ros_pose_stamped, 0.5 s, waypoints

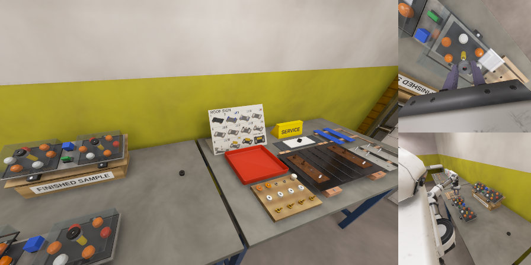R 533 553 159, 0 0 -100, -79 61 0, 29. Base. Camera 256 -26 582, 81 -25 -53, -29 -96 0
pose: {position: {x: 0.5334, y: 0.5534, z: 0.1594}, orientation: {x: -0.442, y: 0.897, z: 0.003, w: 0.000}}
gripper: {position: 0.0291}
base: {forward: 0.0000, left: 0.0000, turn_left: 0.000}

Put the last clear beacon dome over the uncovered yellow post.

pose: {position: {x: 0.5402, y: 0.5537, z: 0.1379}, orientation: {x: -0.438, y: 0.899, z: -0.001, w: 0.003}}
gripper: {position: 0.0213}
base: {forward: -0.0001, left: 0.0002, turn_left: 0.000}
